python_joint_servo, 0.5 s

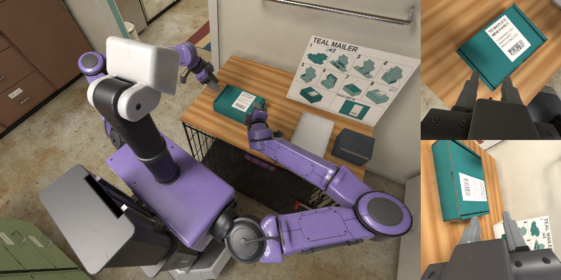R joints 111 47 71 136 -138 -55 22, 488 -2 173, 74 55 -38, 42 7 91, 40. L joints 148 66 40 117 -50 -61 12, 516 228 163, 39 -38 -84, -70 -72 0, 40. Torso joints 497. Base. Camera -5 -237 798, 37 39 -85, 65 -76 -7
right.servo_j([1.941, 0.824, 1.235, 2.366, -2.412, -0.964, 0.386])
right.gripper.move(0.040)
left.servo_j([2.577, 1.144, 0.695, 2.037, -0.881, -1.066, 0.206])
left.gripper.move(0.040)
torso.move(0.497)
base.move(0.000, 0.000, 0.000)

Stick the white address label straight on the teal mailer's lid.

finish()
